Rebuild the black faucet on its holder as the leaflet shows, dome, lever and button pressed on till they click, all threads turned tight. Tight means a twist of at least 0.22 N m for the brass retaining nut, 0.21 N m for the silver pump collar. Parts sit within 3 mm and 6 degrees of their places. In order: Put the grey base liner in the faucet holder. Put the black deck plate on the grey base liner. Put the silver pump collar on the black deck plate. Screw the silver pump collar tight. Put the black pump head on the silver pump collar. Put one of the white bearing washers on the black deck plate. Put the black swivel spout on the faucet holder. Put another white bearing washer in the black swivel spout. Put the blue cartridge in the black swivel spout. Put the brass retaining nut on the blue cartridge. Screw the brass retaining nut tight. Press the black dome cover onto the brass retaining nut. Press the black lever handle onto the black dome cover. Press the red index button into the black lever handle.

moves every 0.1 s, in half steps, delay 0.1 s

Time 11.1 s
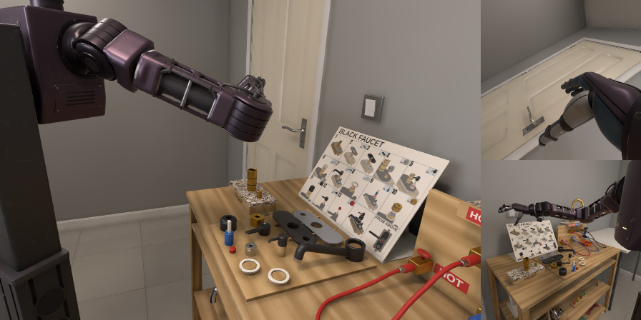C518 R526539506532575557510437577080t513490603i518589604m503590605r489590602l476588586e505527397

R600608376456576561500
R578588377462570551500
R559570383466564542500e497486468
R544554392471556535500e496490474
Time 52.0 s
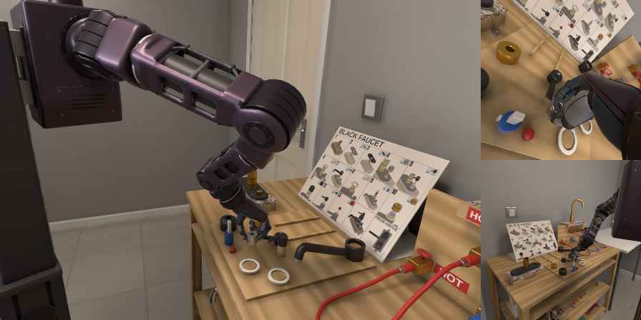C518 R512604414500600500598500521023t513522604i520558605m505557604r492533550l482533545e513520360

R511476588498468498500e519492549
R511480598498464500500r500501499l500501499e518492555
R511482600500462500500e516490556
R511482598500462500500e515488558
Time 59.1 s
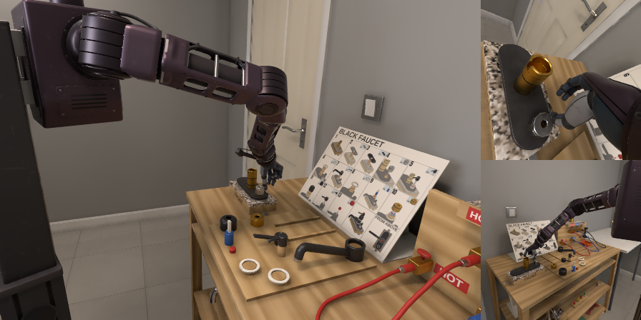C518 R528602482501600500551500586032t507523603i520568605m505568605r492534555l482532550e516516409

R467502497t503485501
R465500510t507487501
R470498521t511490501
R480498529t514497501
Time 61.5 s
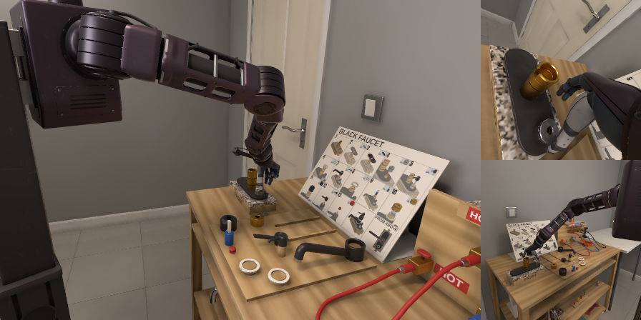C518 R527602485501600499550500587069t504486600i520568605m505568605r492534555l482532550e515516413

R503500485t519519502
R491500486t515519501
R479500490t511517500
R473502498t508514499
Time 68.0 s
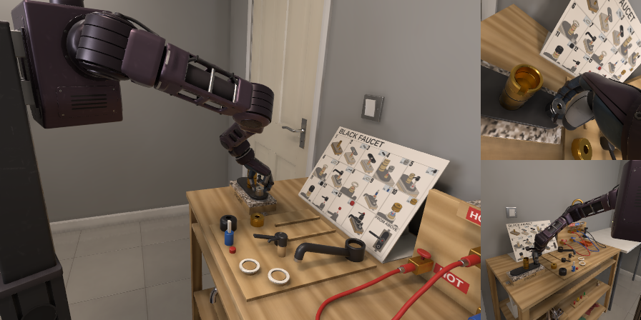C518 R522602478500600500600500498021t508523604i520556605m504556605r491535548l482534543e509525419

R495498497500514500500t510533485r500501499l500501500e495494513
R497500497500514500500
R498498498500514500500e495494515
R496498499498524500500e491490522
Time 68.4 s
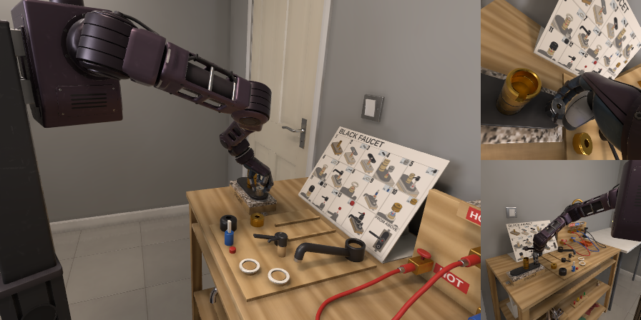C518 R522602477500600500599500487020t508523604i520556605m503555605r491535547l482535543e508524422

R498498500498532500500t511533484r500501500e485488534
R498498500500528500500e486488532
R496498501500520500500
R498498500500514500500e493492516
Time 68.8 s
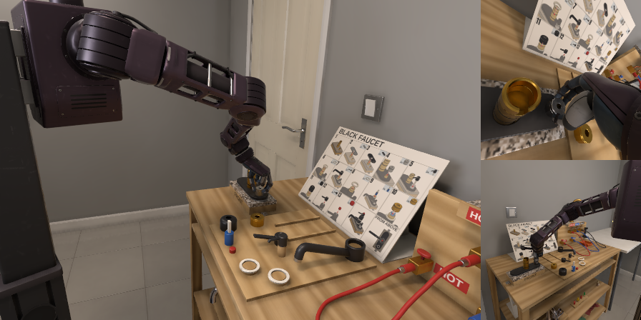C518 R522602477500600500596500471019t507523603i521556605m503555604r492536547l482535543e506522427

R498498500500514500500t514533484i497481493
R498498500500514500500e493492514
R498498500500514500500
R498498500500514500500e492492512
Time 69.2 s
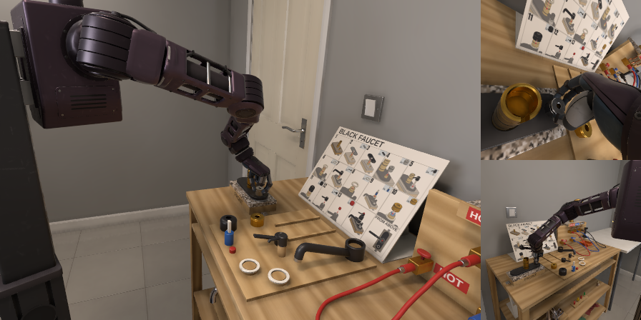C518 R522602477500600500593500462019t507523603i522555605m504555604r492536547l482535543e504521430

R498498500500514500500t516533484i495481493
R498498500500514500500e491494516
R498498500500516500500
R498498500500500500500
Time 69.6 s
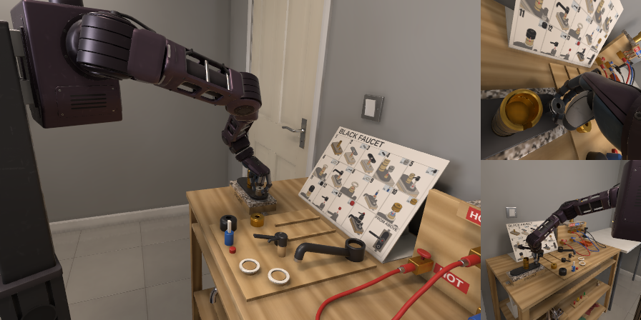C518 R522602477501600500589500454019t507523603i521556605m503555604r492536547l482535543e503520433

Rt517534483i496480492
hold
hold
hold
Rt515532486i497481493m501487494
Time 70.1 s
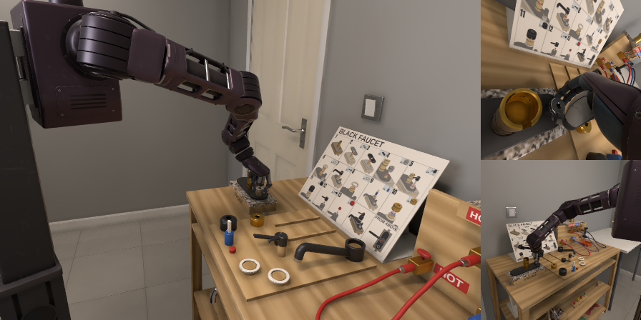C518 R522602477500600500590500457020t508523604i520556605m504555604r492536547l482535543e503520432

Rt508515496i498491498m501494498
Rt500499500i500501500m500501500
Rt500498500i500503500m499503500
Rt500496500i500505500m499504500
R496500501t503489500i500511500m500511500r500500501l500500501
Rt505489500i500509500m501510500r500498505l500500503
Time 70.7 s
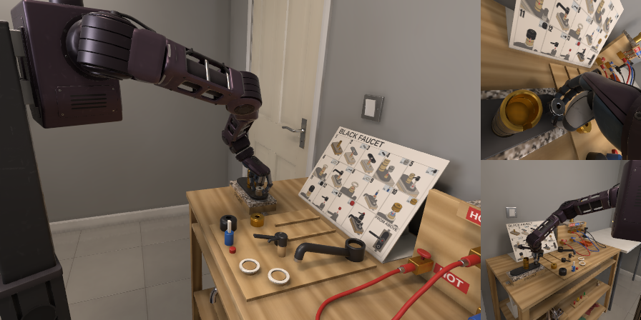C518 R522602477500600500590500456030t508518604i520562605m503560605r492536547l482535543e503520432

Rt505493501i500504500m502506501r500499503l500499503
Rt503499501r500498505l501498505
R498486498r500499504l501498503
R498468498t501504500i499497500m500498500r500499504l501499504e510468500
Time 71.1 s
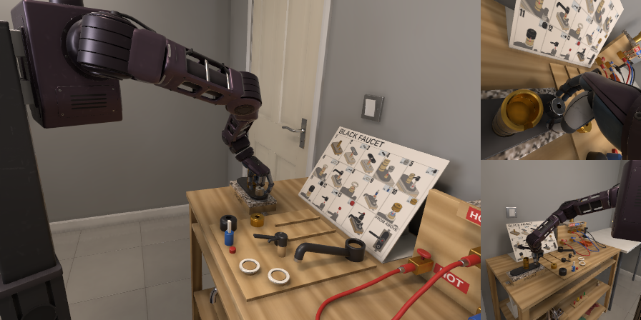C518 R522602477500600500590500456042t512511605i520566605m505566606r492534553l482533548e503519432

R498452492500492500500t501507499m500497499l500500502e521450493
R500448482500482500500t500502500m500498500e532440477
R503460467500472500500t500507499i500496499m500496499e533438472
R503478458500464500500t500499500i501500500m501500500
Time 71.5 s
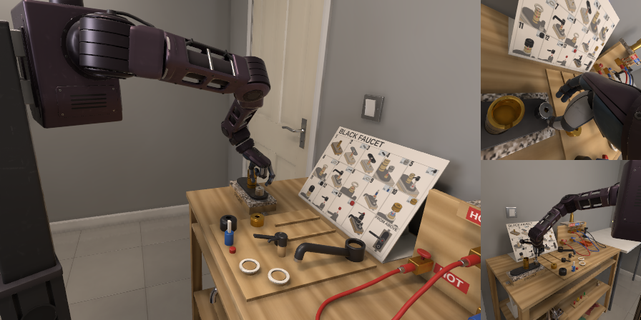C518 R522593474501600501594500467035t513516604i520563605m505563605r492534555l482533550e509508428

R504492454498460500500m500501500
R504496454498460500500i500502500
R504496454500460500500m500501500
R503498456500460500500
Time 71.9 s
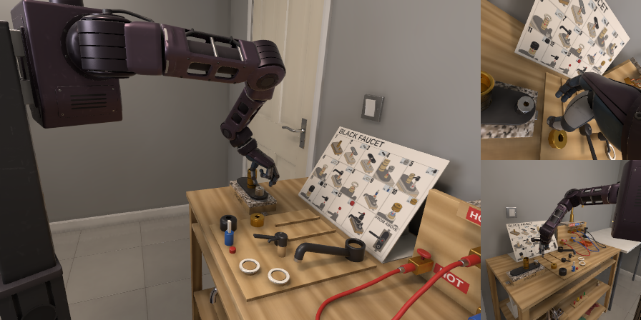C518 R523592464500600500600500495036t513515604i520564605m505564605r492534555l482533550e515502418

R502498454500460500500e526496431
R503498456498460500500e526508419
R505498456500462500500e523516407
R504500454500462500500e517516406
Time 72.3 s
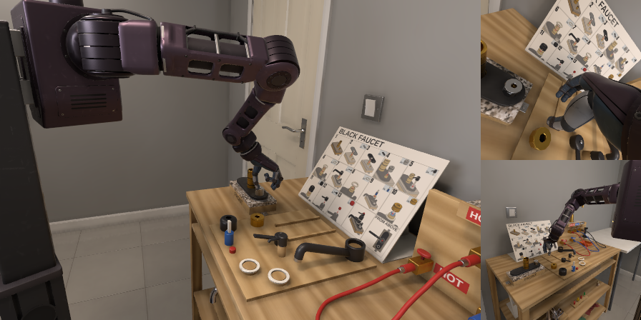C518 R525591454500600500596500527036t513515604i520564605m506564605r492534555l482533550e520503402

R504498454500460500500e511518399
R505498456500460500500e504518397
R505498456500460500500e497518402
R505498456500460500500e492512406
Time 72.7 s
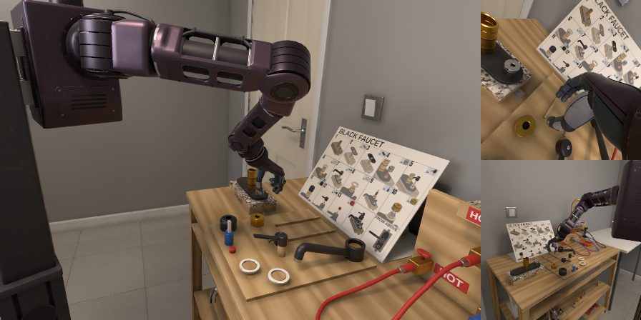C518 R526591446500600500587500550036t513515604i520564605m506564605r492534555l482533550e521506382

R505498456500460500500e486512407
R502498454500460500500e483506410
R504498454500460500500e481498422
R505498456500460500500e479496431
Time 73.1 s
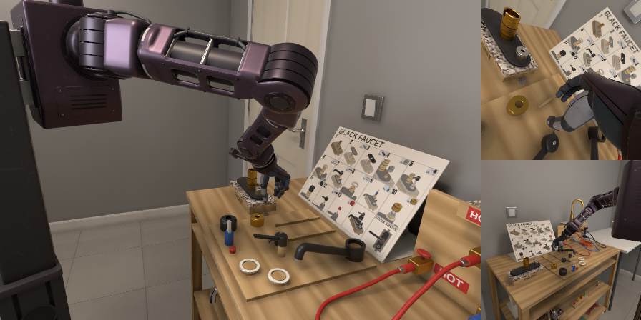C518 R527591435501600499566500575036t513515604i520564605m506564605r492534555l482533550e518507365

R505498458500460500500e482488443
R506500460500462500500e481492449
R506500460500462500500e483490457
R504502460500460502500e487486470
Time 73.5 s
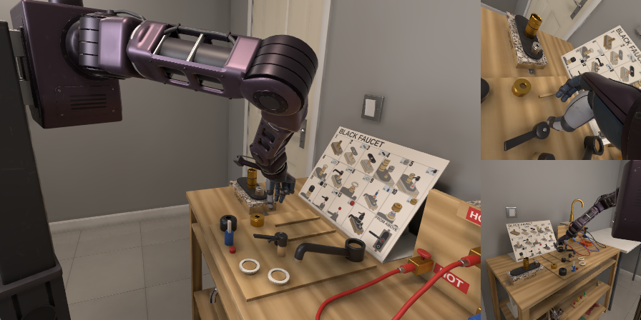C518 R529591427501600500546500589036t513515604i520564605m506564605r492534555l482533550e514506354

R502502463500458502500e494478483
R503504465500460500500e504464501
R504502471500468498500e509466512
R504500481500476498500e502478508
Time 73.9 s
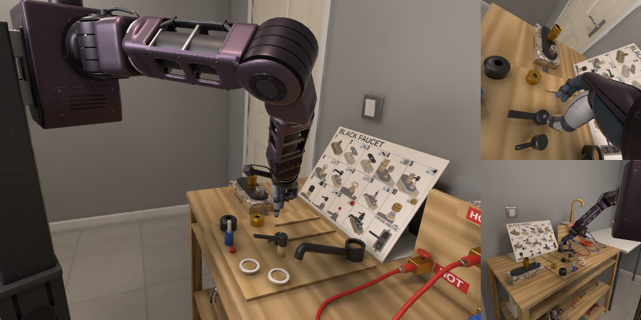C518 R530592419500600500518500598036t513515604i520564605m506564605r492534555l482533550e514500353

R503502487498482498500
R499502488498484500500
R496502489500484502500
R498502482500478500500
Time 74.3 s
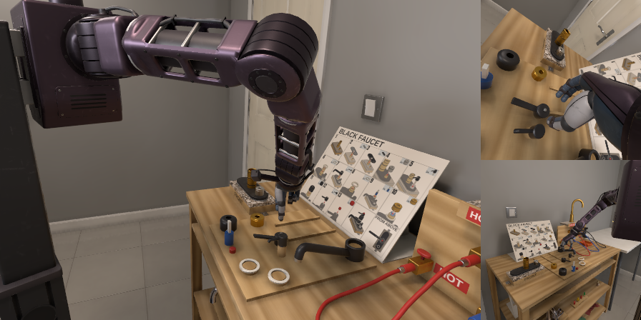C518 R530592417500600500509500600036t513515604i520564605m506564605r492534555l482533550e512502350

R500502473500468500500
R502510469500462500500
R503520469500460500500
R501528477500470500500
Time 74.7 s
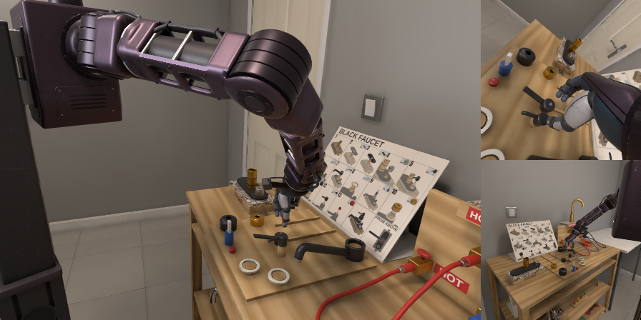C518 R531594411500600500484500599036t513515604i520564605m506564605r492534555l482533550e510507347

R499534488500482500500
R499528496
R498514500500498498500
R498502500
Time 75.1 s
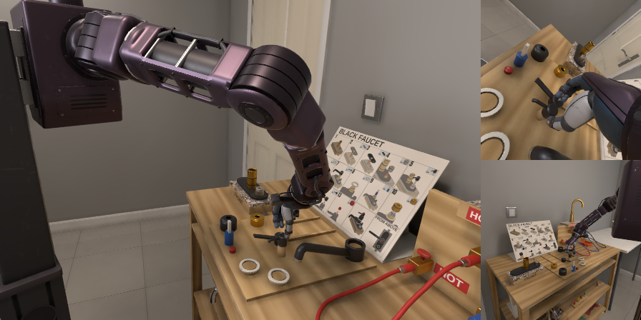C518 R531600409500600500476500597036t513515604i520564605m506564605r492534555l482533550e511510349

hold
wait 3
R500500502
hold
hold
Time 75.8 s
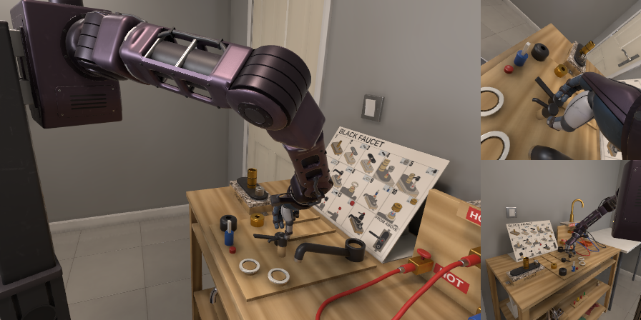C518 R532600409501600500476500597036t513515604i520564605m506564605r492534555l482533550e511510349

R498500502
R499510504500498502500
R499520504500494502500
R497526503
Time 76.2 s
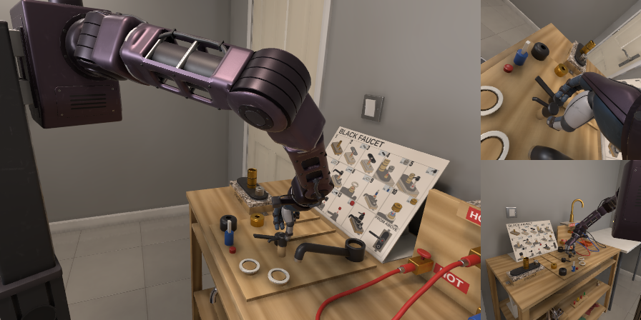C518 R532603409500600500474500597036t513515604i520564605m506564605r492534555l482533550e511512351

R497526503
R496516501
R498506500
hold
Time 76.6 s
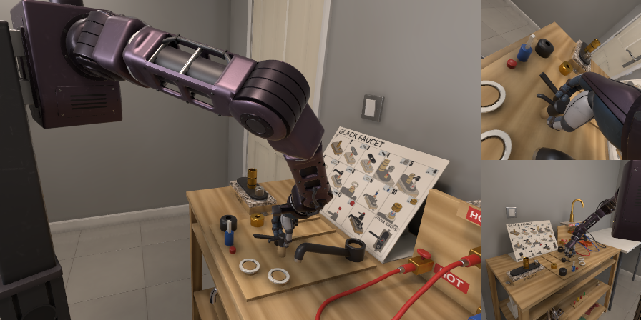C518 R531606409500600500474500596036t513515604i520564605m506564605r492534555l482533550e511514352

Rt500506500i500495500m500494500
Rt500512500i500489500m500488500
Ri500489500
Rt500501500i500499500m500499500
Rt500505498i500499499m500499498r500500499l500500499
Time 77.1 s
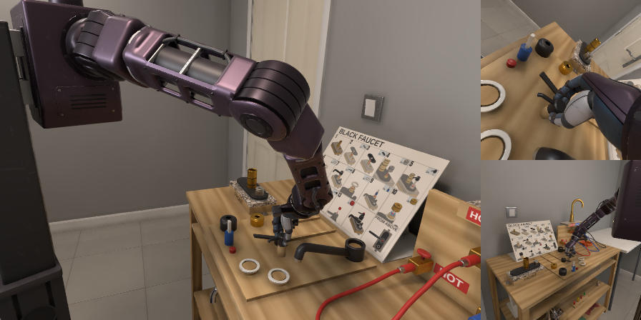C518 R531606409500600500474500596019t513523605i520555605m506555606r492534555l482533550e511514352

Rt501513496i499497498m499496497r500500498l500500498
Rt501517495i499493498m499492497
Rt501514496r500500498l501500498
Rt501514496i499493499m500492498r500500498l501501498
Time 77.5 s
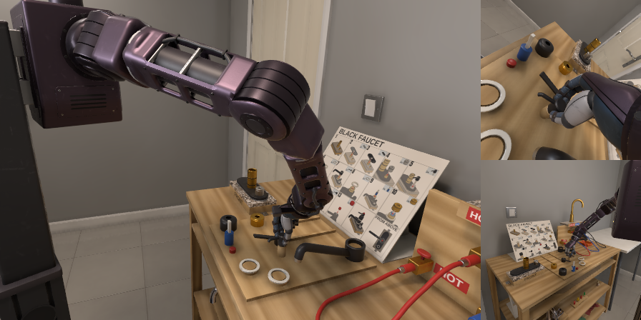C518 R532606409500600500474500596017t513525604i520555604m505555604r492534553l482533548e511514352

Ri499492498r500500498
Rt501515495m500492497r500500498l500500498
Rr500500498l500500498
R498490500
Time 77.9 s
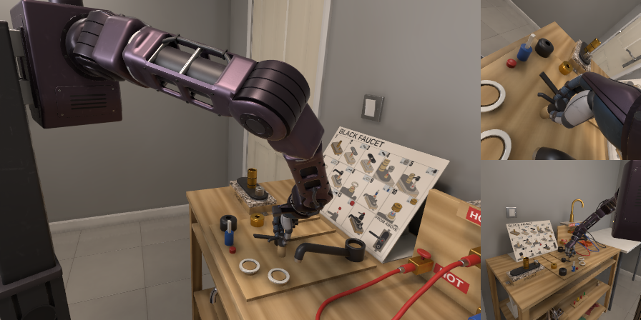C518 R531606409500600500474500596017t513525604i520555605m505555605r492534551l482534546e511514352

R498474500r500500498l500500498
R498456502
R497444505
R494442520r500501499l500501499
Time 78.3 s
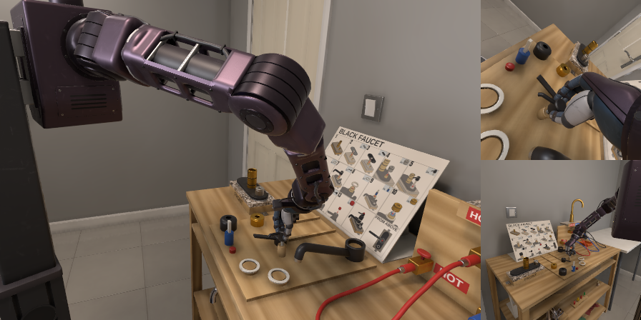C518 R532600409500600500474500596017t513525604i520555605m505555605r492534549l482534544e511510349

R490450547e508474507
R487464574500502500500e519482531
R486476595e528492555
R482482608502502502500r500501499
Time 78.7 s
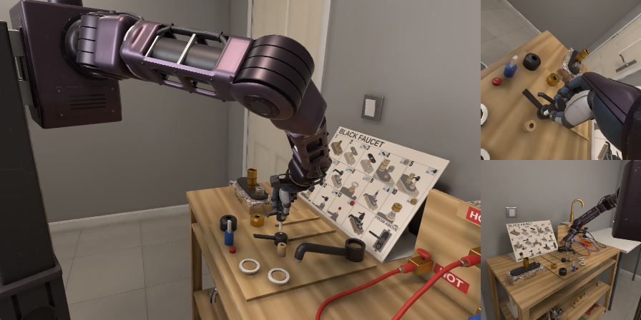C518 R530591420500600500475500597017t513525604i520555605m505555605r492534548l482535543e514506355

R481482611
R480482609
R482482606502500500500e522492583
R482482608502502500500e517488588
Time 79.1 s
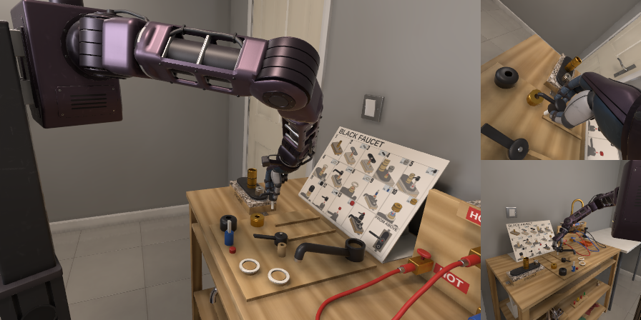C518 R526587445499600501475499597017t513525604i520555605m505555605r492535547l482535543e520505371

R480482607502502500500e513490589
R480482605e507490589
R483484602502502500500e500494588
R484488589e496500577
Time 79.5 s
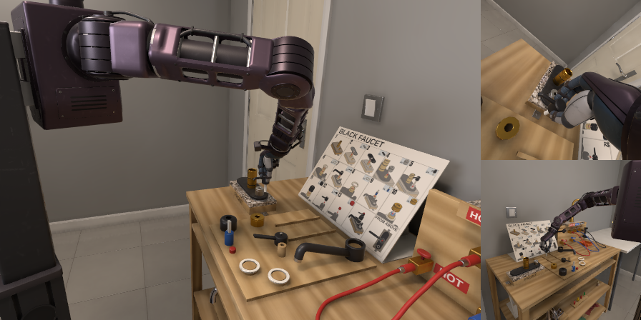C518 R524584464499600502476498597017t513525604i520555605m505555605r492535547l482535543e521503390

R486506566502500500500e493512561
R490518539502500500500
R496526517
R497524505
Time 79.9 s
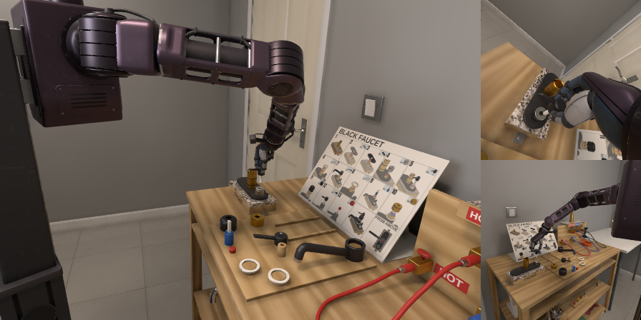C518 R522586477499600503477497597017t513525604i520555605m505555605r492535547l482535543e520507400

R498512500
hold
hold
hold
hold
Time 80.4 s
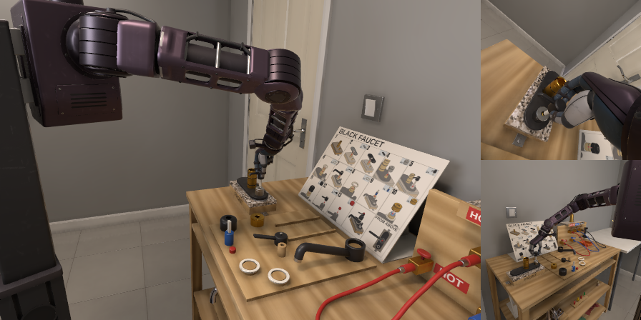C518 R522588477499600503477497597017t513525604i520555605m505555605r492535547l482535543e520508400

hold
R496498499t500515495r499501499
hold
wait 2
R498500500
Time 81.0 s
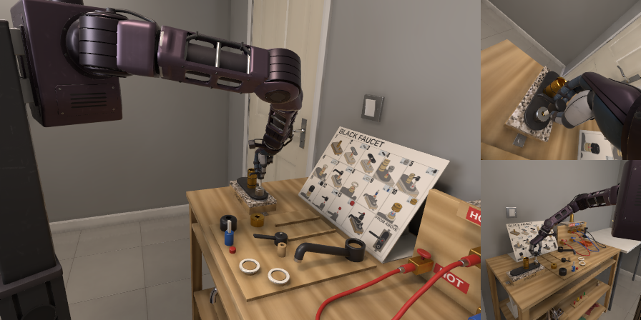C518 R522588477499600503477497597017t512525604i520555605m505555605r491536547l482535543e520508400

R498502500501500504500
R496504499
R498508498
R498508500
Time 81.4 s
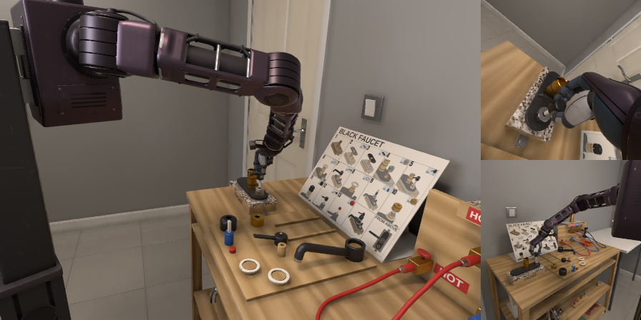C518 R522589477497600503477496597017t512525604i520555605m505555605r491536547l482535543e520510399

R496510501
R496510501
R498510500
R498510500
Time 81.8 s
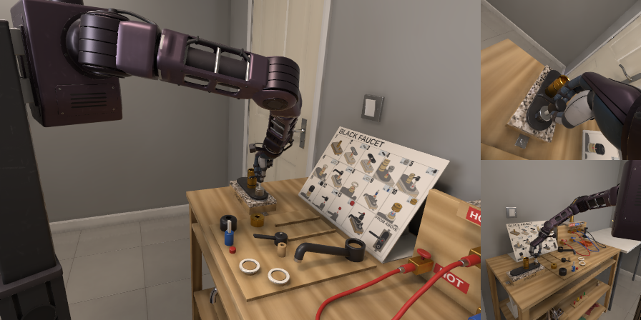C518 R522592477497600503477496597017t512525604i520555605m505555605r491536547l482535543e519512400

R496510501
R496510501
R496510501
R498510498
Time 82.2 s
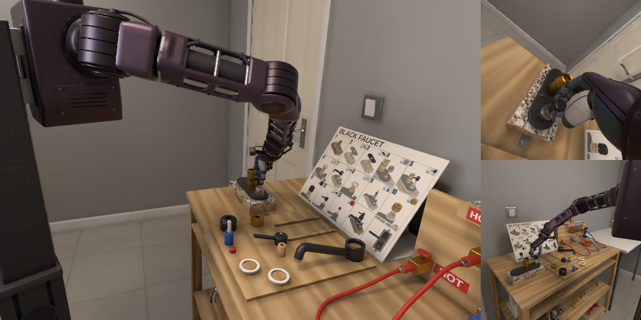C518 R522594477497600503477496597017t512525604i520555605m505555605r491536547l482535543e519514400

R498510498
R498510500
R496510501
R496510501
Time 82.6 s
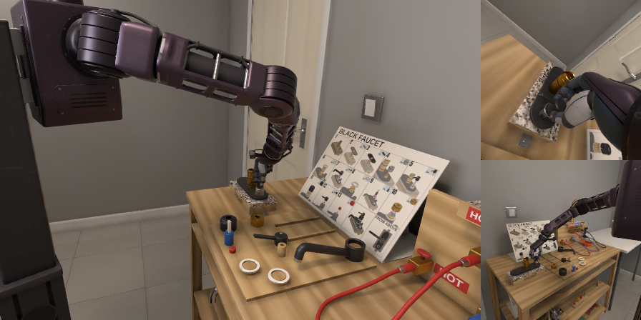C518 R522596477497600503477496597017t512525604i520555605m505555605r491536547l482535543e518516400

R498508500
R498506498
R498498500
R498498500
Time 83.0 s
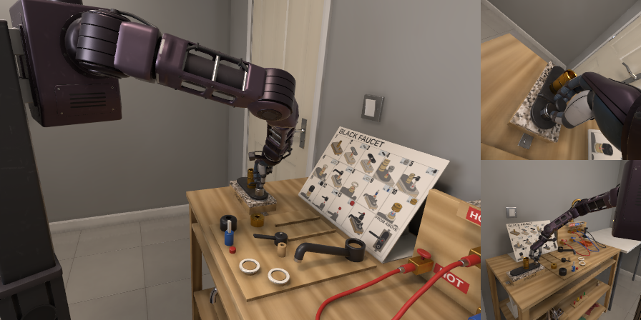C518 R521597477497600504477496597017t512525604i520554605m505555604r491536547l482535543e518517400

hold
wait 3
Rt501511497i499494498m500494498
R498500498t500504499i500498499m500498499
Rt500499500i500501500m500501500
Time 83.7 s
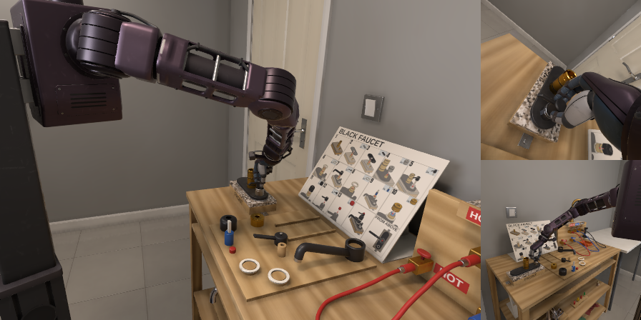C518 R522597477497600504477496597017t512525604i520555604m505555605r491536547l482535543e518517400

Rt500497500i500503500m500503500
Rt500495500i500505500m500505500
Rt501491500i500508500m500508500r500499504l500500501
Ri500506501r500499503l500498504
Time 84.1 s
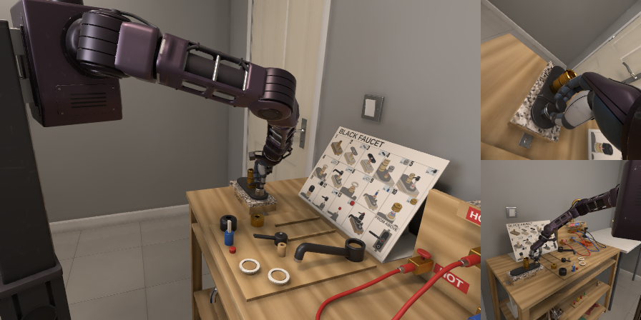C518 R522597477497600503477496597025t512521604i520558604m505559605r491536547l482535543e518517400

Rt501495501m500503501r500498506l500499503
R498494500r500500503
R498480500r500500503l501499503
R497464497r500500502
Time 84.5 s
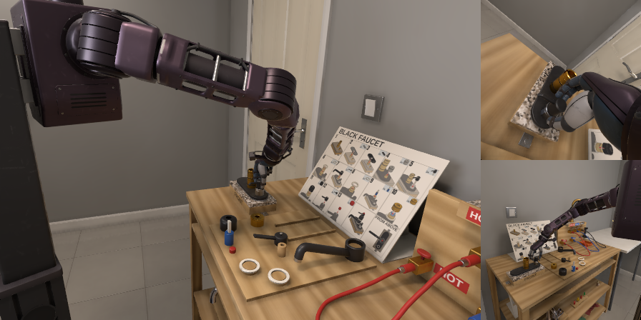C518 R522596477497600503477496597036t513515605i520563605m505563605r491534552l481534546e518516400

R496448489
R495442475r500500502l500500502
R491454447
R486474423r500500501e510460430
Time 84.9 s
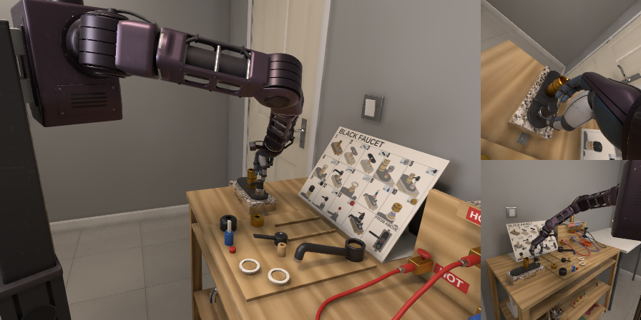C518 R521586471497600504477496597036t513515605i520563605m505563606r491534555l482532550e521506393

R486488427e505472436
R489494447e501488455
R492498473e500494471
R494498493
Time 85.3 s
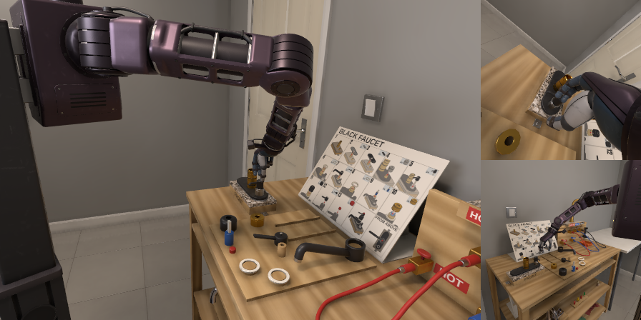C518 R519584460497600504477496597036t513515605i520563605m505563606r491534555l482533550e521502383

hold
hold
hold
Ri500502500m500501500
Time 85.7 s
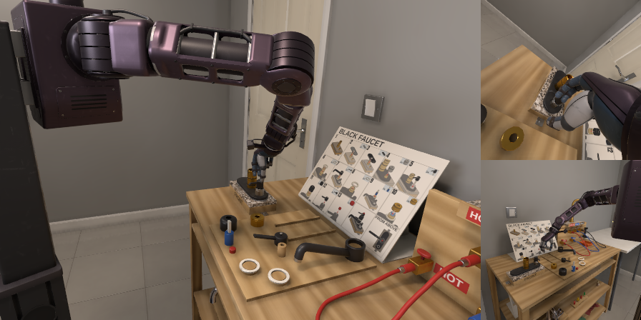C518 R519584460497600503477496597036t513515605i520563605m505563606r491534555l482533550e521502383

Rt500494500i500508501m500505500r500500503l501500501
Rt500485501i499516501m500513501r500499520l501498512
Rt500478499i498522499m499521500r498519542l499508532
Rt500480498i498516499m498521500r497547544l495534539
Ri498510498m498515499r498555527l493552526
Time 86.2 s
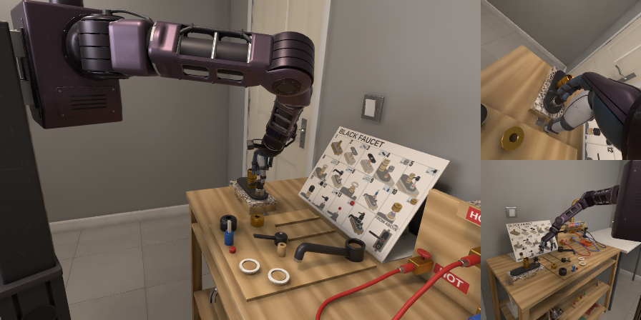C518 R519584460497600503477496597070t513498605i519583606m505579606r491539586l483533572e521502383

Ri499504499m499507499l495545507
Rr501518498l498528494
Rr501506499l500510495
R496502491500496500500t500511501i500488501m500488500r500489500l500495502
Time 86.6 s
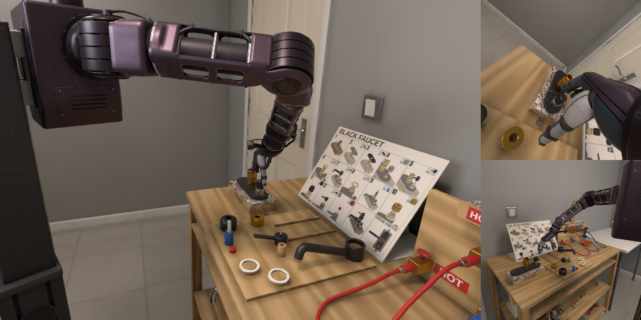C518 R519584460497600503477496597080t512490603i517588605m503590605r489588602l476583588e521502383

R495506475500488500500t500514501r500488500l500495502
R492512453500478498500t500510501i500488500m500489500l500495502
R490518435500468498500t500505500i500498499l500499501
R488520425500462498500t500502500m500499500r500498500
